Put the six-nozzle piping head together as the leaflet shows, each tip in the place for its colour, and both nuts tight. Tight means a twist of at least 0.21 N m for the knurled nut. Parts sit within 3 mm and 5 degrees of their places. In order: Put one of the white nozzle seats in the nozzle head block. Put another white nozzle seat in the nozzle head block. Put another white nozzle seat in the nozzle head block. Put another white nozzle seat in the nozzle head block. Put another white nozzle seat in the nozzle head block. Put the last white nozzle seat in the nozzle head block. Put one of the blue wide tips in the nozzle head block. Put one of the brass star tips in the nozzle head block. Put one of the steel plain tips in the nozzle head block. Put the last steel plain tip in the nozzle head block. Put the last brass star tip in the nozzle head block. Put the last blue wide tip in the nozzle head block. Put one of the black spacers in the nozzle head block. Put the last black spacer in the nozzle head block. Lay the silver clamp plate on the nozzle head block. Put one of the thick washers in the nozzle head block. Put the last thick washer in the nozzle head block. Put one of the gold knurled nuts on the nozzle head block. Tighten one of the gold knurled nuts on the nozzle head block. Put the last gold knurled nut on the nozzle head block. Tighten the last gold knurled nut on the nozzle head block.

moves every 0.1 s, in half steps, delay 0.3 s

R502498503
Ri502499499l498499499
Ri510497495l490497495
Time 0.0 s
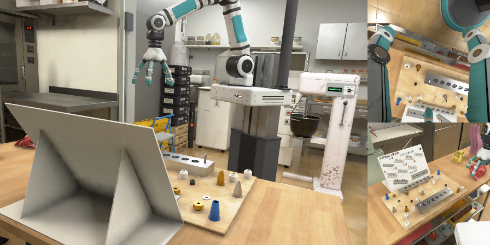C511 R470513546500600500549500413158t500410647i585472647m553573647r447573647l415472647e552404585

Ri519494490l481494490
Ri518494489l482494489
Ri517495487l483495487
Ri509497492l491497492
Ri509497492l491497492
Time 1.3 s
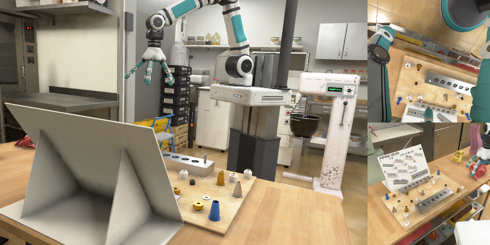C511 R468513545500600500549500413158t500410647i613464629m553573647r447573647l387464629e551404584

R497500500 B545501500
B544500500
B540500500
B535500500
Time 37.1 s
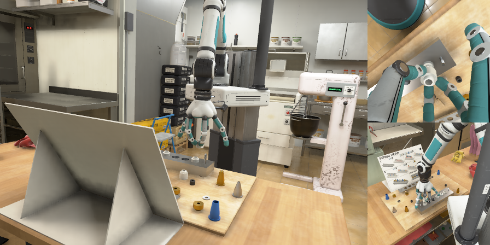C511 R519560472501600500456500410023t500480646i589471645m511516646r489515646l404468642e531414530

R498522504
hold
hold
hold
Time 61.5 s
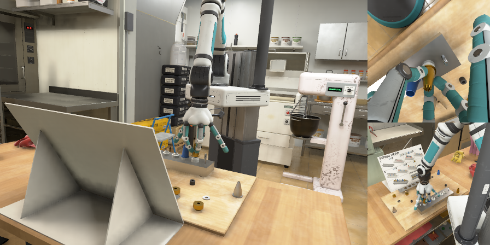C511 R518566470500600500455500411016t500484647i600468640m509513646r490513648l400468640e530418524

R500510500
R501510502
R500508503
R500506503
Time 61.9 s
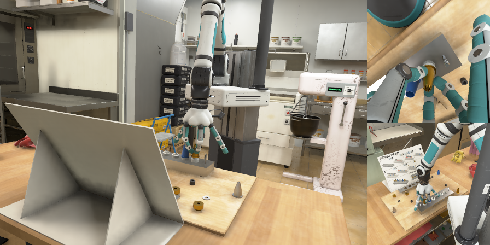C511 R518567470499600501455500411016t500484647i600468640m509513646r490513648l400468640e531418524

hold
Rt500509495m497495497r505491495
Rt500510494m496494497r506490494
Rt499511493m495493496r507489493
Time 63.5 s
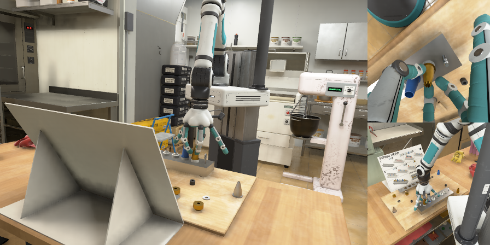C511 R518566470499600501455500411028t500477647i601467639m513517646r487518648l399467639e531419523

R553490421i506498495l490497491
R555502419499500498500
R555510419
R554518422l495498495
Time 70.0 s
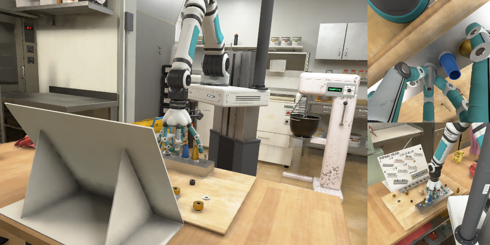C511 R500570479501600499455500411017t500484646i590471645m510514647r490513646l401468641e520419526

R500494503t500499499m500501499l501500501
R500478503t500497500m502503500r498503500l500500501
R500460500t500493500i508498496m504505500r496506500l496498497
R496440491i513496493m504506500r496506500l493498495
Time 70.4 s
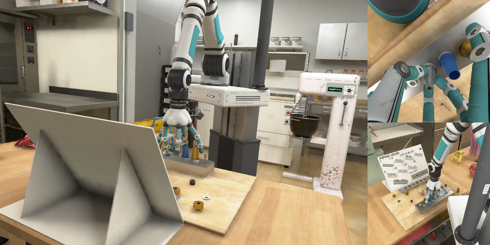C511 R500570479501600499455500411020t500482647i590471645m511515647r490514646l401468640e520419527

R489432478t500496500i513496492l492497493
R478454454i512496491m501502500l495498496
R469488431i511496491l496499497
R465522424l496499497
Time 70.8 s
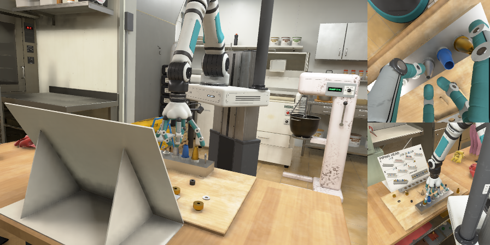C511 R500562478500600499455499411031t500476646i597469641m514519647r486518646l398467639e522415532

R466540428i505498496r500501500l496499496
R468550437501500502500l496498496
R472552446
R482544463l497499497
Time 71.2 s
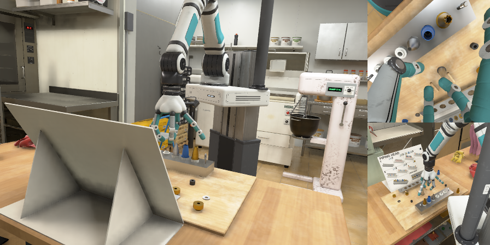C511 R493558464501600500455500411035t500474646i610464631m515521647r485520646l393466635e520419526

R492532479
R496514491
hold
R500498503
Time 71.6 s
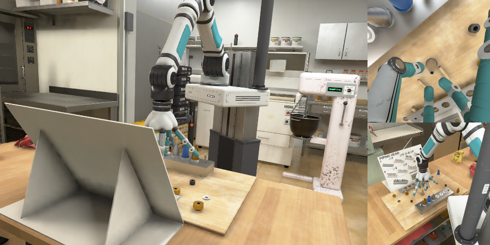C511 R487569452500600501455501411036t500474646i613463629m515521647r485521646l393465634e515431515

hold
R501500502
R501510502
R501524502
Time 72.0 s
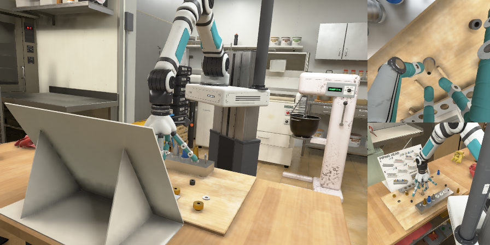C511 R487571451500600500455500411036t500474646i613463629m515521647r485521646l394466635e514433513

R501530502
R501530504t500502500m499499500r500499500l493498494
R501522504t500505500m497496500r502496500
R501516504
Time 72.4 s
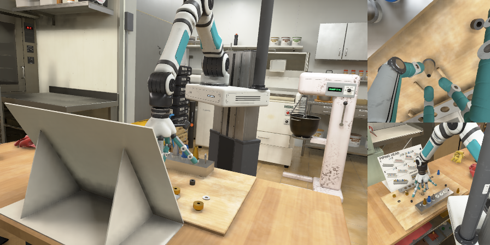C511 R487574450500600500455500411036t500474646i613463629m515521647r485521646l394466635e514435512

Rt500505500m497496500r503496500l497499497
R501500502t500505500m497496500r503496500
Rt500505500m497496500r503496500
Rt500505500m497495500r503496500
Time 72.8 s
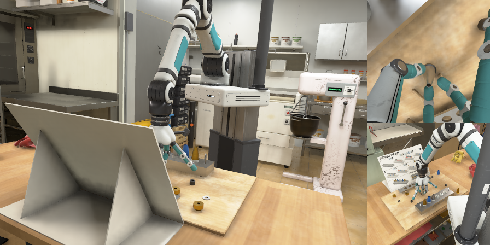C511 R487580450500600500455500411029t500478647i613463629m513518647r486518646l388464630e513438510

Rt500505500m497495500r503496500
Rt500500499m499499500r503496500
Rt500503498m498497498r501498499
Rt500508496i498501502m495494496r503496497l500500499
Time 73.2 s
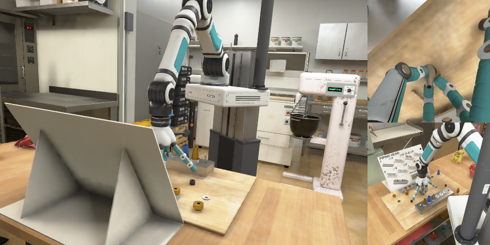C511 R487580450500600500455500411018t500484647i613463629m510514647r489514647l389464631e513438510

Rt500512494i495502505m493491494r505494495l503501503
R501494504t500512494i494502505m493491494r506493495l506502505
R502476509i494502505l506502505
R503454518i494502505m494490494l506502504
R507436542i494502505l505501504
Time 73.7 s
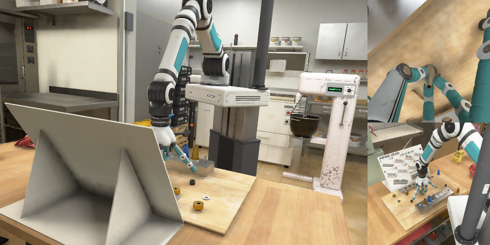C511 R487580450500600500455500411015t500485647i611464631m509513647r491513647l391465633e513438510

R510430570i494502505l504501503
R512434586i496501503l505501503
R513446595l502501501
R514466599
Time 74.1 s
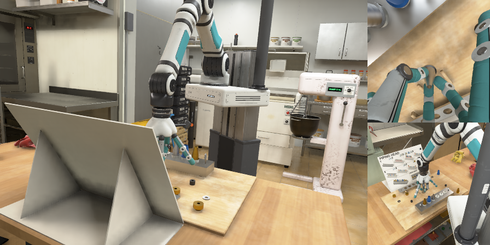C511 R488572455500600500455500411015t500486646i604466637m509513647r491513647l399467639e514431515

R513488595r505492495l502501501
R509514566l504501502
R504532532
R503524510l504501502
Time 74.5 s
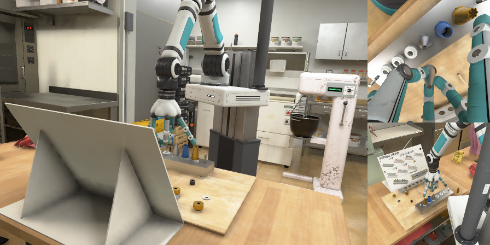C511 R490561475500600499455499411015t500486646i600467640m509513647r491513647l402468641e518417530

Rr506493495l504501502
hold
R501498504t500510494l503501501
hold
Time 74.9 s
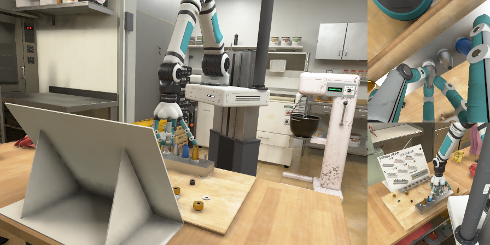C511 R491565483500600500455500411014t500486646i600467640m509513647r491512646l406469643e517416532

hold
R500502503
R501508504
R501510504
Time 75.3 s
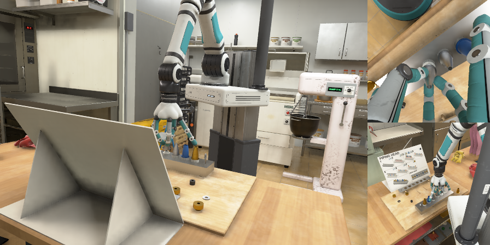C511 R491565484500600500455500411014t500486646i600467640m510513647r491512646l410471645e517416532

R500510503
R501508502
R501506502
hold
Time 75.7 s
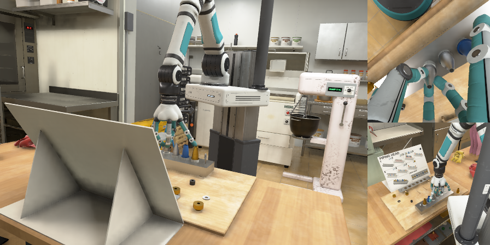C511 R491567484500600500455500411014t500486646i600467640m510513647r491512646l410471645e517417531

R500500503
hold
hold
Rt500508496m495492495r504494496
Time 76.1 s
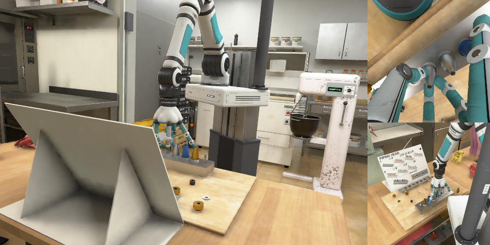C511 R491569484500600500455500411014t500486646i600467640m510513647r491512646l410471645e516418529

R502496503t500503499m498497499r501498499
Rt500499500m500501500r500501500
Rr500501500
Rt500500499m501501499
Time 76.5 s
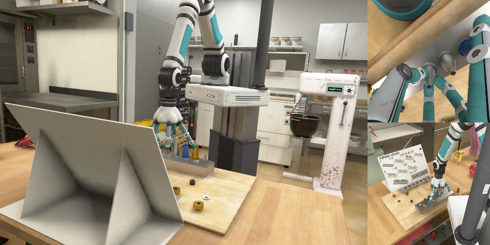C511 R491569484500600500455500411014t500485646i600467640m510513647r491512646l410471645e516418529

R500494503t500499500r499501500
R500478503t500497500m502502500r498503500
R495460506t500493500i504499497m504505500r496505500l492498496
R476450521t500492500i508497493m505507500r495507500l485495491
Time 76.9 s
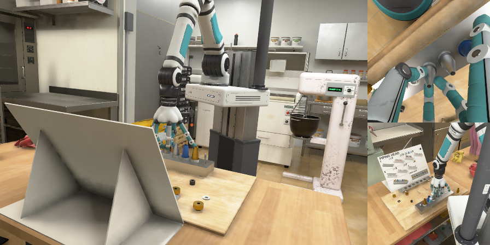C511 R491568484500600500455500411018t500484647i600467640m510514647r490513647l410471645e516418529

R453452540t500494500r496505500l484495490
R435468553i506498495m502503500l486495490
R426484558l491497493
R423498560i510497491l494498495
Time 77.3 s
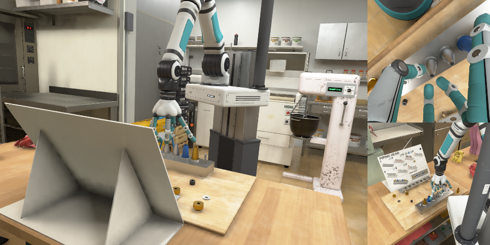C511 R489561485500600500455500411029t500477647i602467639m514518647r487518646l403469641e518414535

R423508560
R424518559
R429528558i505499495
R435538553i503499498
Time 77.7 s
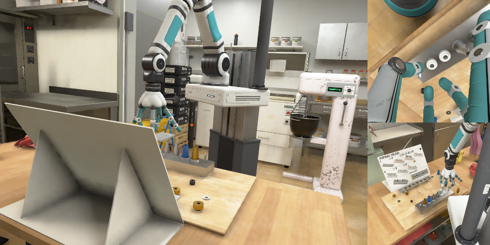C511 R473557497500600500455500411036t500474647i605466636m516521647r485521646l389464631e512412543

R442544546
R463544530i504499496
R482538516i503499497
R495520506
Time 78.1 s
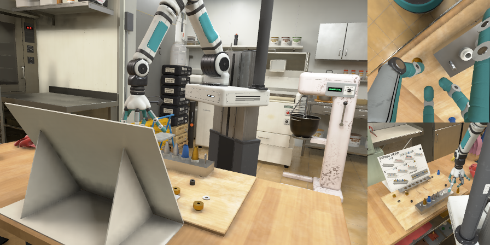C511 R457563509501600500455500411036t500474647i609465632m516521647r485521646l387463629e501416545

R500504503
hold
hold
R501514504
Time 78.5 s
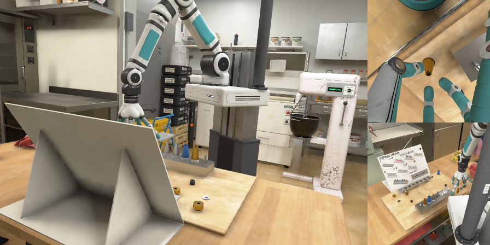C511 R451572513500600500455500411036t500474647i613463629m516521647r485521646l387463629e494422544

R501530504
R501536502
R501532502t500502500m499498500r501499500
R502526503t500505500m497496500r503496500
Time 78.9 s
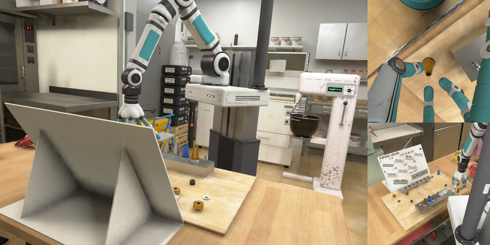C511 R451573513500600500455500411036t500474647i613463629m516521647r485521646l387463629e494422543

R502516503t500505500m497496500
R500506503t500505500m496495500r503496500
Rt500505500m496495500r503496500
Rt500505500m496495500r503496500
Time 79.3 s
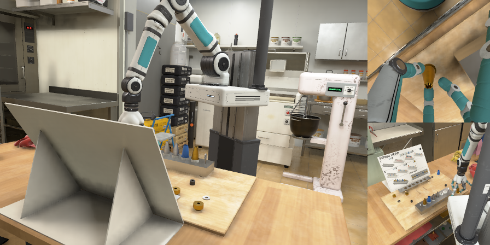C511 R451580513500600500455500411032t500477647i613463629m515520647r486520647l387463629e490427540

Rt500505500m496495500r503496500
Rt500500499m499499499r503496500
Rt500504498m497496498r501498499
Rt500508496i497501503m495493496r503496497l502501501
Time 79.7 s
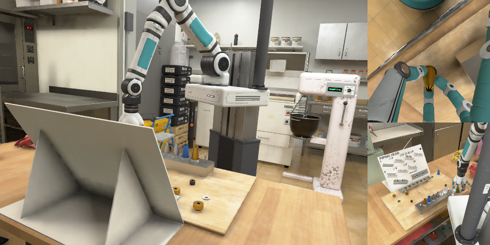C511 R451581513500600500455500411020t500482647i613463629m511515648r489515647l387463629e489428540

Rt500512494i494502505m494491494r505494495l505502505
Rt500510495i494502505m495492495r504495496l506502505
R501496502i494502505l506502505
R503482500t500509496i494502505l508502506
R506462498i494502505l504501503
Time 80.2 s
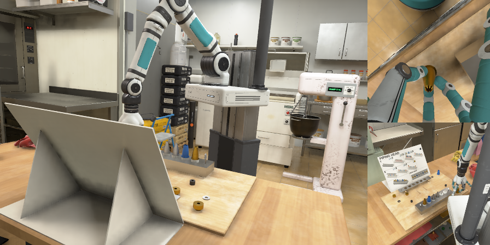C511 R451581513500600500455500411017t500483647i610464631m510514648r490513647l390464631e489428540

R519444486i494502504
R532434473i494502504l499500499
R543434461t500509495i494502504l499500499
R549438456t500510495i493502504m495491495r504494497
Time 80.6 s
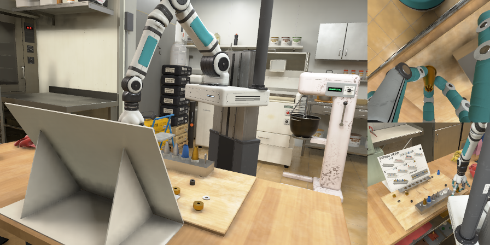C511 R452577513500600500455500411017t500483647i603467637m510514647r490513646l401468640e492425541

R555446449t500511494m494491495r505494496
R556460448t500512494m494490494r505493496
R554492452i497501501
R546522461
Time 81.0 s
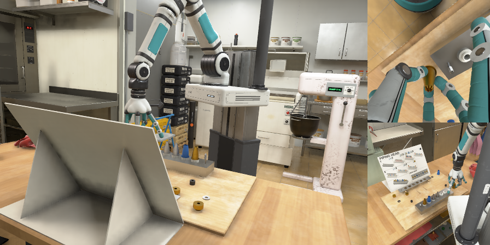C511 R461563505499600500455500411017t500484647i596469642m510514647r490513646l404469643e504416543

R528536477i497501501
R510534493
R501518502
R501504504
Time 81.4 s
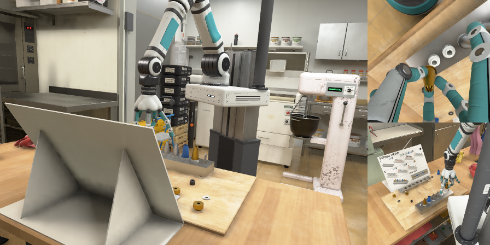C511 R472561494500600501455500411017t500484647i591470644m510514647r490513646l405469643e510415538

hold
hold
R500502503
R500508503499500498500
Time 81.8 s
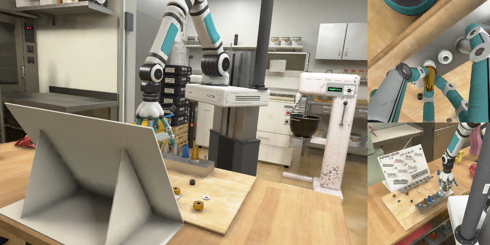C511 R473566493500600500455500411017t500484647i589471645m510514647r490513646l405469643e508418535

R500510503
R500510503
R501508502
R501506502
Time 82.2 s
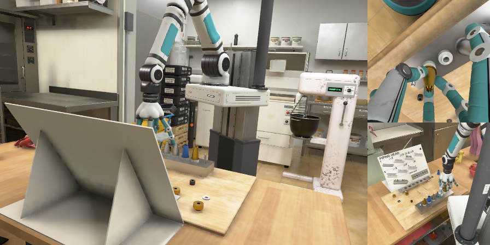C511 R473567493500600500455500411017t500484647i589471645m510514647r490513646l405469643e508418535

hold
hold
hold
Rt500506497m497494497r503496498l498499499
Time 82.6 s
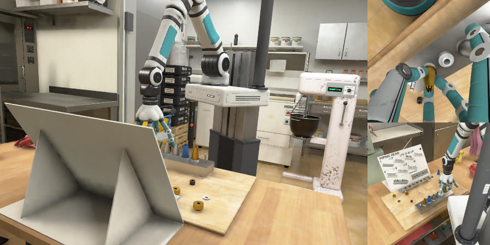C511 R473570492501600500455500411017t500484647i589471645m510514647r490513646l405469643e506420534

Rt500500499m500499500r500499500l499500500
Rt500499500m500501500r500501500
Rm500501500r500501500
Rt500499500m501501500r499501500
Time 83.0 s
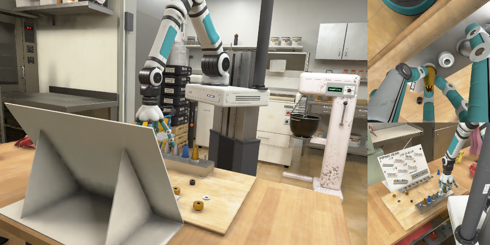C511 R473570492501600500455500411018t500484647i589471645m510514648r490514647l404469643e506420534

R500494503i502500499l498499499
R500476503t500495499i506498497m503504499r497504499l495498497
R498456501t500492500i512496493m504506499r495507500l490497493
R484438492t500493500i513496492m504505499r496506500l487496490
R464428482t500497500i512496492
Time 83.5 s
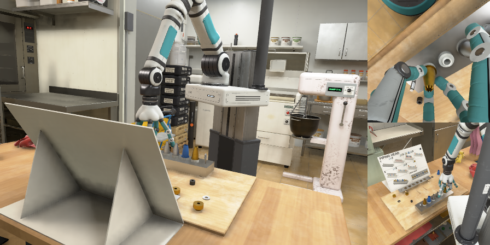C511 R473569492501600500455500411022t500481647i589471645m511516648r489515647l406470644e507419534

R442438469i510497493r499501500l494498495
R427454459i508497494l496499497
R418472454500500500500i506498495l496499497
R415484453
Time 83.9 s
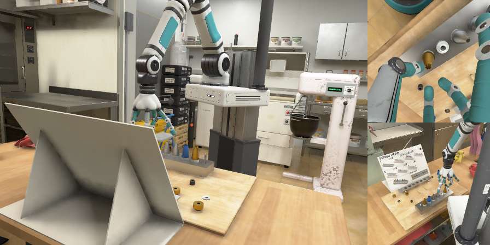C511 R469557490500600500455500411036t500474647i603467637m515521647r485521646l396466637e510415539

R415494453l496498496
R417500452l496498496
R415506453i501500499
R415512453
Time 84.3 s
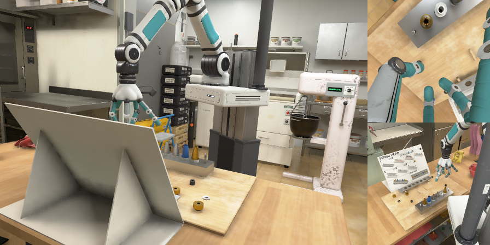C511 R452550480501600500455500411036t500474647i612464630m515521647r485521646l392465634e504420536

R418520454l499500499
R418526454l499500499
R419532455500500503500
R425538459
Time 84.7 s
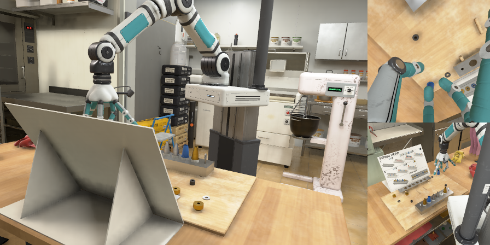C511 R433552468501600500455501411036t500474647i613464629m516521647r485521646l388463630e493433528

R435546463
R444554469
R463550480
R481542492
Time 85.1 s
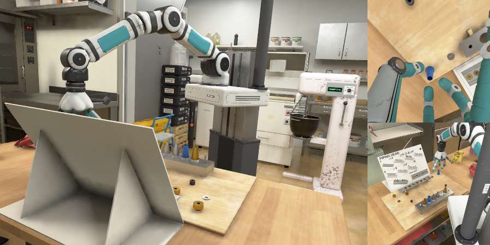C511 R415559458501600501455501410036t500474647i613464629m516521647r485521646l387463629e483453521

R493524498
hold
hold
hold
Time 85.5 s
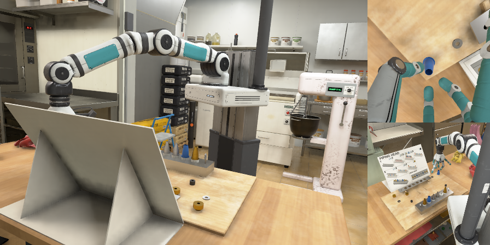C511 R406570453501600501455501411036t500474647i613464629m516521647r485521646l387463629e477474518

R502514503
R501528502
R501536502
R500532503t500502500m499499500r501499500
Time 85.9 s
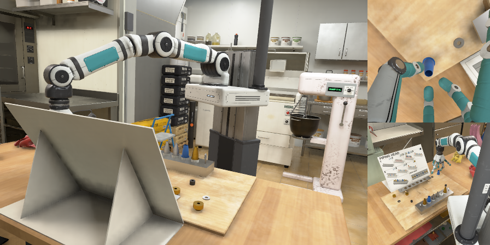C511 R406571453500600500455500411036t500474647i613464629m516521647r485521646l387463629e477475518

R501526504t500506500m497496500r503496500
R501516504
R502506503t500506500m497496500r503496500
Rt500506500m497496500r503496500
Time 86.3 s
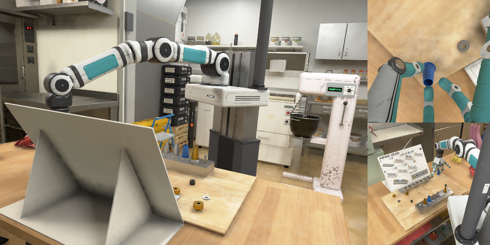C511 R406579452500600500455500411036t500475647i613464629m515521647r485521646l387463629e477481517

Rt500506500m497496500r503496500
Rt500506500m497495500r503496500
Rt500503499m499498499r501498499
Rt500507495i497501503m496495496r504495496l503501502
